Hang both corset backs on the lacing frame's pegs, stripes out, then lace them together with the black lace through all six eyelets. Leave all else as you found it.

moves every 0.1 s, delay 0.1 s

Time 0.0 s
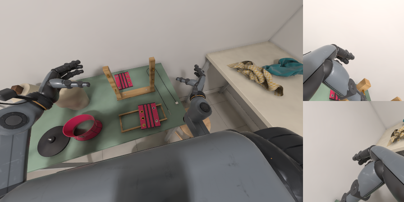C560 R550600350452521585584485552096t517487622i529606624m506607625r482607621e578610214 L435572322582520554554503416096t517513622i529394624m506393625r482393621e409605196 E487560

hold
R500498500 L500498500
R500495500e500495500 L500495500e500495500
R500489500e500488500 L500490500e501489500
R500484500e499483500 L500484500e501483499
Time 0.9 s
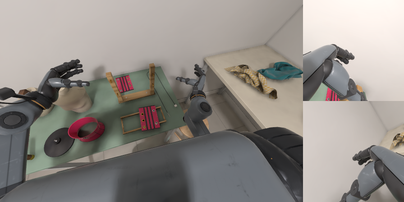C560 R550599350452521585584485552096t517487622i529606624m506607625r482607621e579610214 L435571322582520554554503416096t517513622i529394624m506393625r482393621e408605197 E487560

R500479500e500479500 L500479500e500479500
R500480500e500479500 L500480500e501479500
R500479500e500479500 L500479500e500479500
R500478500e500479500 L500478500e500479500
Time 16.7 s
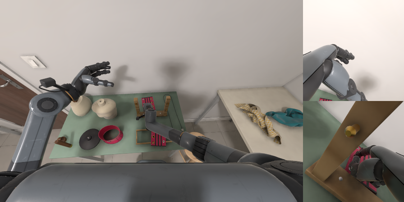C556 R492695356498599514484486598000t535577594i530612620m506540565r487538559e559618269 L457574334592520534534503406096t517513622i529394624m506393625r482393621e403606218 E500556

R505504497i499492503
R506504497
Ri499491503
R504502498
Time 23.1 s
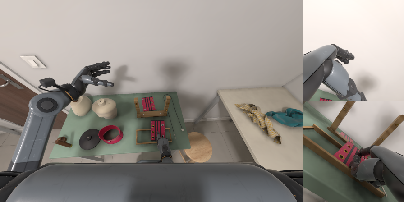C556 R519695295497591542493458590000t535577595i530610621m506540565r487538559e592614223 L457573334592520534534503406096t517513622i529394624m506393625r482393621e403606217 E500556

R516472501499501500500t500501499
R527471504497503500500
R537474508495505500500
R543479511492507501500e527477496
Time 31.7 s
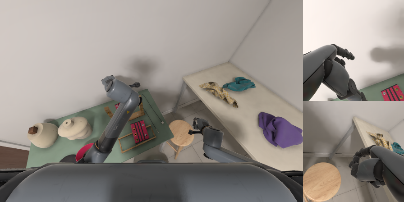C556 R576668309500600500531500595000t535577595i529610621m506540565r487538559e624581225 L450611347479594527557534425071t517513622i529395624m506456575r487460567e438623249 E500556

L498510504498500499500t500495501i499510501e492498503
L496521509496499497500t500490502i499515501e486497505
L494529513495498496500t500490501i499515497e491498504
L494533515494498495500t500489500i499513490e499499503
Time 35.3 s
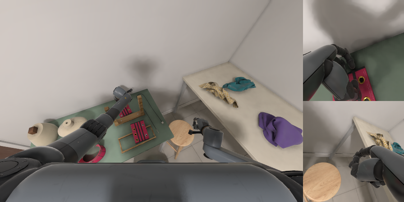C556 R576668309500600500530500595000t535577595i529610621m506540565r487538559e624581225 L437693379513598487569481430015t517476608i526432609m506456575r487459567e441609283 E500556

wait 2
L500501500
hold
L500501499
L501501497
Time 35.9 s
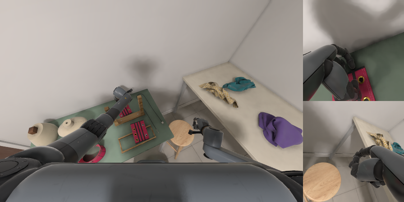C556 R576668309500600500530500595000t535577595i529610621m506540565r487538559e624581225 L437693379513598487569481430015t517476608i526432609m506456575r487459567e441609283 E500556

L502502495
L503502493
L503502492
L503502492
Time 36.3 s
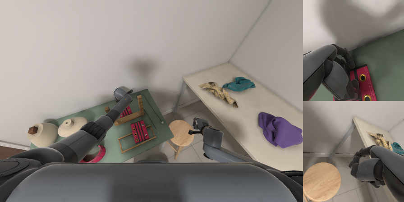C556 R576668309500600500530500595000t535577595i529610621m506540565r487538559e624581225 L438693377513598487569482430015t517476608i526432608m506456575r487459567e441611280 E500556

L503501493i500500501
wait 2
Li499504500
Li499505499
L500498499500500500500i499506499
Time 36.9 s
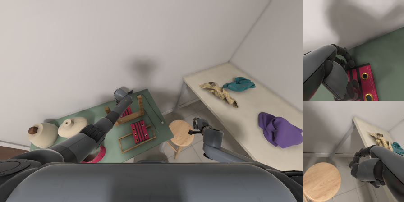C556 R576668309500600500530500595000t535577595i529610621m506540565r487538559e624581225 L439693376513598488569482430017t517476608i526428610m506456575r487459567e440612279 E500556

L500491497
L501482494502501501500i499507498e487506486
L503475491505503502500e483510477
L504472488507506503500i499508497
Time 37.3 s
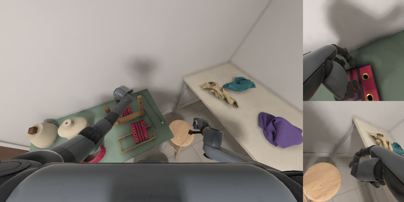C556 R576669309500600499530501595000t535577595i529610621m506540565r487538559e624581224 L439687375511599490569485429017t517476608i526429610m506456575r487459567e436614273 E500556

L505472484508508505500
L507473482509509506500i499509496
L508476480510509507500
L509478477511509507500i499509497
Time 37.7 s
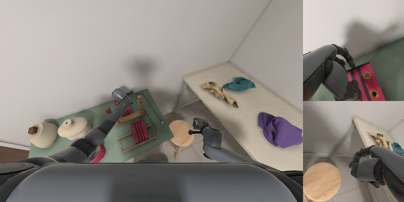C556 R576668309500600499530501595000t535577595i529610621m506540565r487538559e624581225 L440674371503600503560501420016t517476608i526430609m506456575r487459567e429618260 E500556

L511481475511509508500
L511484474511509509500i499508498
L512488474511508509500
L512491473511507509500e487499469
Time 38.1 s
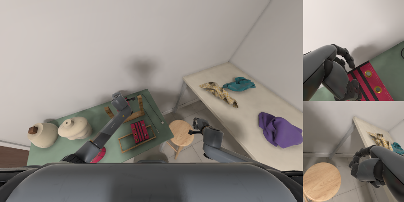C556 R576668309500600499530500595000t535577595i529610621m506540565r487538559e624581225 L444664363491597522548523415014t517476608i526434607m506456575r487459567e424620246 E500556

L513494472513505509500i499504500
L514497471514503509500i500502501
L514500470515501508500i500501502
L514502471514501507500i500500502
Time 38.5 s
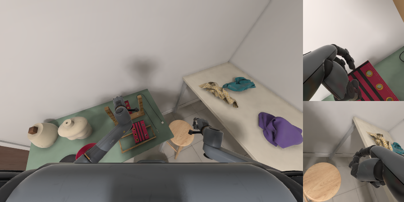C556 R576668309500600500530500595000t535577595i529610621m506540565r487538559e624582225 L449660352480589542539546420013t517476608i526436607m506456575r487459567e421619233 E500556

L512504475513501507500i500500502
L509505481511500506500i500499502
L505505490506500503500
L502504496i500499501
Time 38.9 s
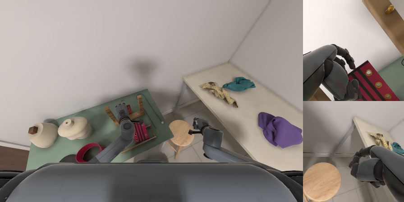C556 R576668309500600500530500595000t535577595i529610621m506540565r487538559e624581225 L453660343473577557534564431014t517476608i526434609m506456575r487459567e421619228 E500556

hold
hold
L500502500
L500500500i500501500
L500499500
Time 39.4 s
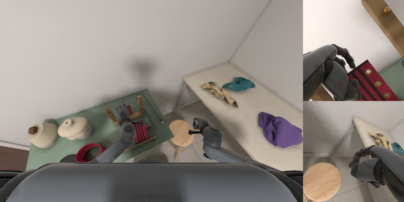C556 R576668309500600500530500595000t535577595i529610621m506540565r487538559e624581225 L453660342473577558533564431015t517476608i526432610m506456575r487459567e421619228 E500556

L500498501i500500499
hold
hold
hold
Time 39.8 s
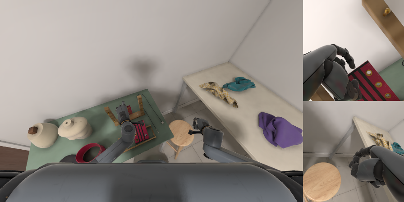C556 R576668309500600500530500595000t535577595i529610621m506540565r487538559e624581225 L453659342473577557533564430015t517476608i526432609m506456575r487459567e421619227 E500556

L501500504494499497500
L502499508488498494500
L504498509486497492500
L504499509486497492500
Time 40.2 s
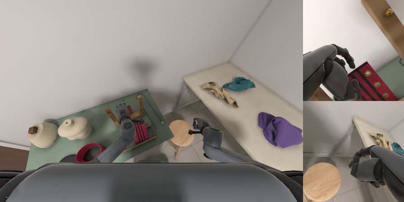C556 R576668309500600500530500595000t535577595i529610621m506540565r487538559e624581225 L454659344477585548538553425015t517476608i526432609m506456575r487459567e425620229 E500556

L502500508485497492500e512505512
L501501505485497492500
L501501503485497492500
L500503502486497493500
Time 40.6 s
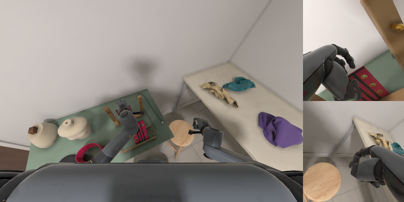C556 R576668309500600500530500595000t535577595i529610621m506540565r487538559e624581225 L455660346486595527547531417015t517476608i526432609m506456575r487459567e430622233 E500556

L500502501487497493500
L499502501488497494500
L500501501492498496500
L500501500
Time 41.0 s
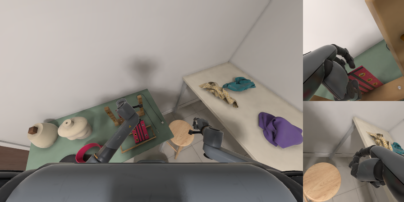C556 R576668309500600500530500595000t535577595i529610621m506540565r487538559e624581225 L455661346495599509553510416015t517476608i526432609m506456575r487459567e434623238 E500556

hold
hold
Lt500495500i499505500
hold
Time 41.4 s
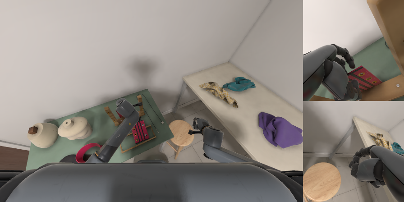C556 R576668309500600500530500595000t535577595i529610621m506540565r487538559e624581225 L456661346496600508553509416014t517475608i526433609m506456575r487459567e434623238 E500556

hold
Lt500498500i499505500
Li499505500
Lt500498500i499505500
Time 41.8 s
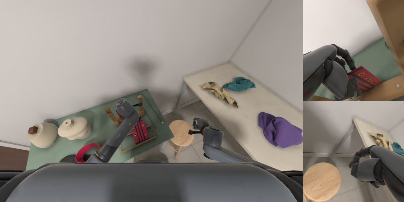C556 R576668309500600500530500595000t535577595i529610621m506540565r487538559e624581225 L456661346496600508553509416006t517470608i525440609m506456575r487459567e434623238 E500556

Lt500497500i499505500
Lt500497500i499505500
Lt500496500i499505500
Lt500496500i499505500
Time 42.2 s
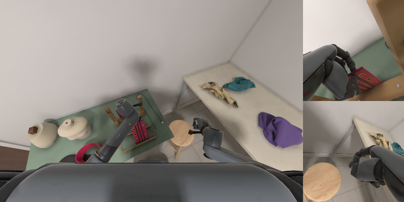C556 R576668309500600500530500595000t535577595i529610621m506540565r487538559e624581225 L456661346496600508553509416000t517467608i525446609m506456575r487459567e434623238 E500556

Lt500496500
Lt500495500
Lt501497498i500503498m500500499
Lt501492495i499508494m500500497r500500498
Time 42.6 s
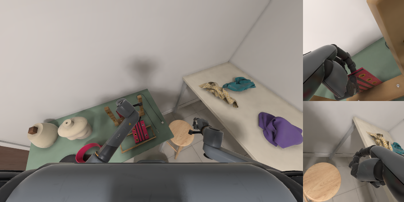C556 R576668309500600500530500595000t535577595i529610621m506540565r487538559e624581225 L456661346496600508553509416000t517464608i524448610m506456575r487459567e434623238 E500556

Lt502487492i499513490r500500497
Lt503486492i499513490m500500497
Li499514490m500500497r500500497
Lt503486493m500500497r500500497
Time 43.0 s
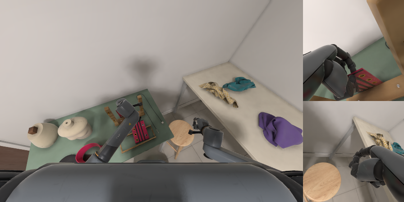C556 R576668309500600499530500595000t535577595i529610621m506540565r487538559e624581225 L456661346496600508553509416000t517463607i524449608m506456571r487459563e434623238 E500556

Lm500500497
Lm500500497r500500497
hold
L500495500m500500497r500499497
L499487500
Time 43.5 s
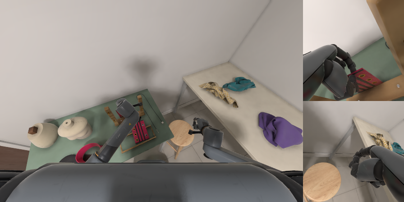C556 R576668309500600500530500595000t535577595i529610621m506540565r487538559e624581225 L456661346495600508553509416000t517463607i524449609m506456567r487459559e434623238 E500556

L500481500m500500497r500499498
L500478499
L502476495498500499500e500500503
L505475488497499499500i499514490m500499499r500499499e502500501
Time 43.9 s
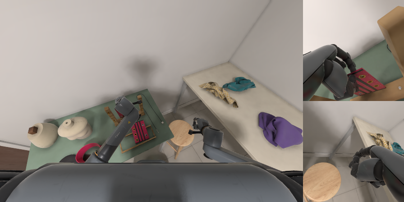C556 R576668309500600500530500595000t535577595i529610621m506540565r487538559e624581225 L455653346496600508553509416000t517463607i524449609m506456564r487458557e434623239 E500556

L507476481496498499500
L509479475495498499500e504501493
L510482471495498498500e500500492
L510485469496498498500e500500489
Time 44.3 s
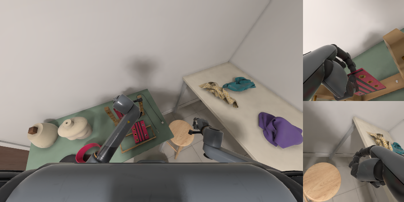C556 R576668309500600499530500595000t535577595i529610621m506540565r487538559e624581225 L459643336498600502555503417000t517463607i524449609m506455563r486457556e435623236 E500556

L502488471496498499500
L490489476495498499500
L482492483
L480496491498499500500
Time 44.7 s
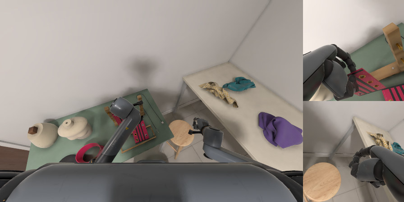C556 R576668309500600500531500595000t535577595i529610621m506540565r487538559e624581225 L458638325500600497557497418000t517463607i524449609m506455563r486457556e434623230 E500556

L485498497
L493500500
hold
hold
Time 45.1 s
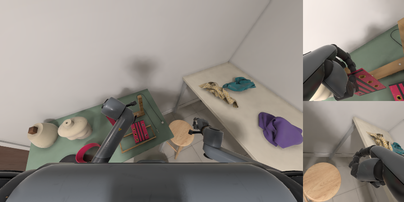C556 R577668309500600500530500595000t535577595i529610621m506540565r487538559e624581225 L453637323500600496558496418000t517463607i524449609m506455563r486457556e433622228 E500556

hold
L499500501503499502500
L498502502507498503500
L498503503509497504500
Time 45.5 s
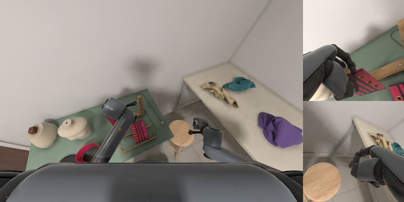C556 R576668309500600499530500595000t535577595i529610621m506540565r487538559e624581225 L453637324498600499559500419000t517463607i524449609m506455563r486457556e432622227 E500556

L498503504509497505500
L498502505506498504500
L497501507503499502500
L497500508502500500500
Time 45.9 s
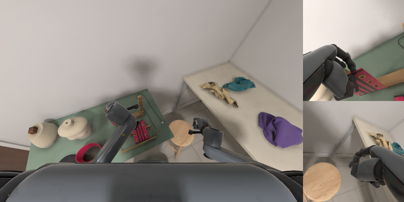C556 R576668309500600500530500595000t535577595i529610621m506540565r487538559e624581225 L452638326492599509561512422000t517463607i524449609m506455563r486457556e431622226 E500556

L497500507502500500500
L497500506502500501500
L497500506502500501500
L497500506502500501500
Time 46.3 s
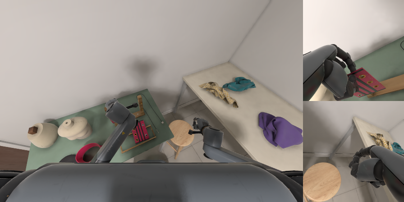C556 R576668309500600500530500595000t535577595i529610621m506540565r487538559e624581225 L450639329491599512561514422000t517463607i524450609m506455563r486457556e431622227 E500556

L498500506503501501500
L499500504
hold
L500500500
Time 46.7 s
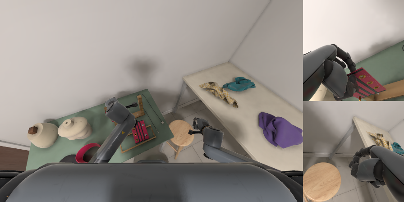C556 R576668309500600500530500595000t535577595i529610621m506540565r487538559e624581225 L450639331491598515560517422000t517463607i524449609m506455563r486457556e430622227 E500556

hold
Lt503490495i499511492
Lt501496499i500504498
Lt500501500i500499500
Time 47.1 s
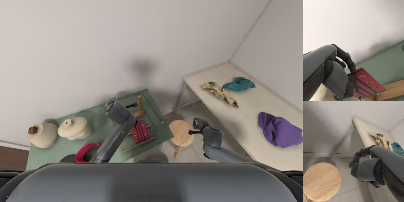C556 R576668309500600500530500595000t535577595i529610621m506540565r487538559e624581225 L450639331491598515560517422000t517463607i524449609m506455563r486457556e430622227 E500556

hold
Lt500502500i500498500
Lt500503500i500498500
Lt501506500i501493500m500500502r500501502
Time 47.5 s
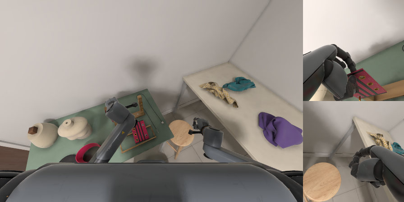C556 R576668309500600500530500595000t535577595i529610621m506540565r487538559e624581225 L450639331491598515560517422000t516466608i524447609m506455563r486457556e430622227 E500556

Lt500510500i501487499m500501505r500501505
Lt500510500i501486500m500500506r500502506
Lt500506500i501491500m500500506r500502506
Lt501502500m500500506r500501505
